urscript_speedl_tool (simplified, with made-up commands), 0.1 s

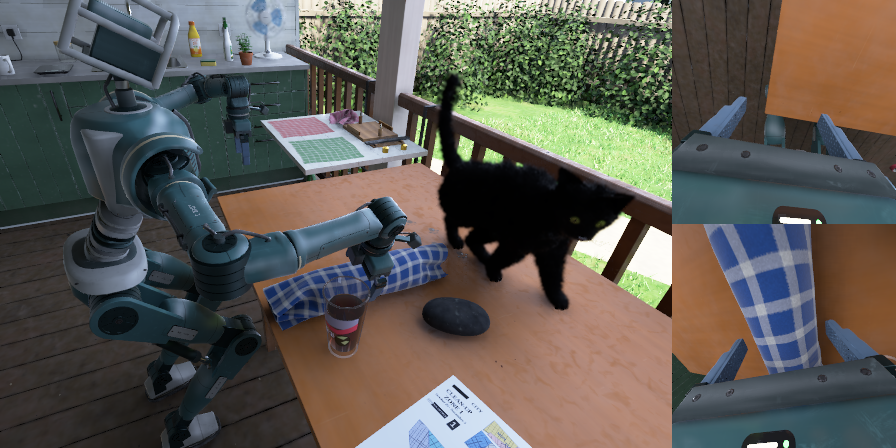R 73 552 659, -14 93 34, 36 37 -86, 110. L -285 465 1129, -1 100 -2, 40 -2 -91, 100. Base. Camera 615, 2 54 84, 100 -3 0

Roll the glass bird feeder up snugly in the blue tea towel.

right: speedl(in_tool([0.004, -0.054, -0.185, -0.80, 0.48, -0.03]), a=5)
right: rq_move(0)
left: speedl(in_tool([0.000, 0.000, 0.000, 0.00, 0.00, 0.00]), a=5)
left: rq_move(24)
set_base([0.000, 0.000, 0.00])
